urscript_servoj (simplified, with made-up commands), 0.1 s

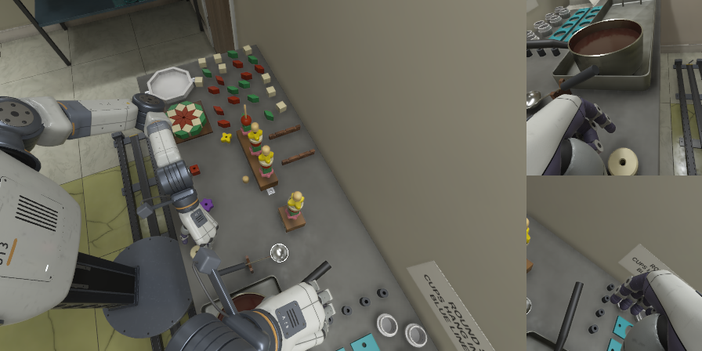R joints 100 52 -81 107 -104 78 -135, 575 -199 278, 0 0 -100, 98 20 0, 70, tips 15 5 124, 21 89 126, 4 90 126, -12 90 121, -28 92 108. L joints 41 36 -61 124 58 -63 33, 368 -23 45, -31 -28 -91, -67 74 0, 42, tips 15 -8 124, 15 -86 126, 7 -44 74, -10 -40 66, -22 -39 59. Torso joints 665. Camera 536 -194 773, 7 44 -89, 98 -18 -1
right: servoj([1.7517, 0.9145, -1.4118, 1.8688, -1.8217, 1.3556, -2.3649])
right: rq_move(69)
right: set_thumb([0.015, 0.005, 0.124])
right: set_index([0.021, 0.089, 0.126])
right: set_middle([0.004, 0.090, 0.126])
right: set_ring([-0.012, 0.090, 0.121])
right: set_little([-0.028, 0.092, 0.108])
left: servoj([0.7132, 0.6296, -1.0723, 2.1726, 1.0198, -1.0959, 0.5788])
left: rq_move(143)
left: set_thumb([0.015, -0.008, 0.124])
left: set_index([0.015, -0.086, 0.126])
left: set_middle([0.007, -0.044, 0.074])
left: set_ring([-0.010, -0.040, 0.066])
left: set_little([-0.022, -0.039, 0.059])
set_torso([0.665])

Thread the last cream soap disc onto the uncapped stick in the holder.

right: set_thumb([0.015, 0.005, 0.125])
left: servoj([0.6937, 0.6317, -1.0826, 2.1533, 1.0066, -1.0718, 0.5577])
left: rq_move(155)
left: set_thumb([0.015, -0.011, 0.124])
left: set_index([0.015, -0.083, 0.126])
left: set_middle([0.007, -0.044, 0.073])
left: set_little([-0.021, -0.039, 0.060])
